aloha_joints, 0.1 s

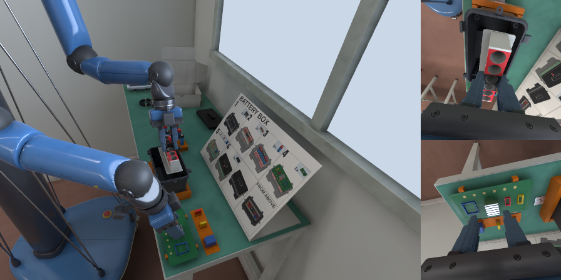R joints 14 -3 88 12 -67 -35, 480 -273 68, 35 11 -93, -31 95 0, 44. L joints -29 6 95 13 -86 -42, 448 -48 162, 11 -32 -94, 95 31 0, 26. Torso joints 789. Base. Camera 505 -624 621, 10 80 -60, 99 -6 8
[-0.509, 0.105, 1.662, 0.232, -1.507, -0.729, 0.28, 0.252, -0.053, 1.541, 0.218, -1.169, -0.616, 0.46, 0.789, 0.000, 0.000, 0.000]

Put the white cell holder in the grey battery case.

[-0.509, 0.104, 1.644, 0.232, -1.488, -0.733, 0.19, 0.252, -0.054, 1.541, 0.217, -1.169, -0.615, 0.46, 0.789, 0.000, 0.000, 0.000]
